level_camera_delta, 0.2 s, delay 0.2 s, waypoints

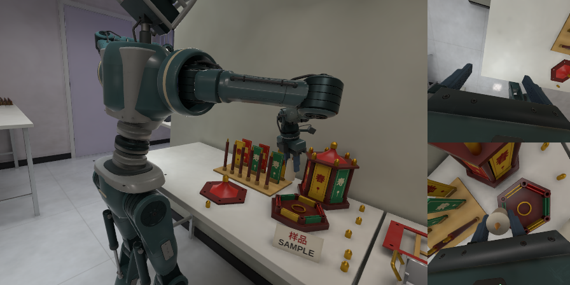R 337 300 821, 28 95 12, 38 1 -93, 39. L -260 83 1293, 1 100 0, 72 -1 -70, 110. Base. Camera 463, 2 27 96, 100 -9 0

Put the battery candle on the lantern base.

R514508452500500500490 L500500500500500502500 B500500500
